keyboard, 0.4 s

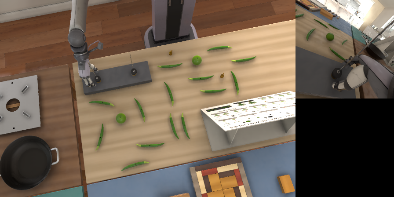R -278 1048 440, 27 96 -3, -18 2 -98, 54, tips 12 6 105, 20 73 106, 6 73 106, -8 34 55. Base. Camera 1109, -3 95 31, 100 3 0

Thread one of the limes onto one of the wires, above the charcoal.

> a19 r83 z20 thumb 0 -3 0 index 0 3 0 middle 0 3 0
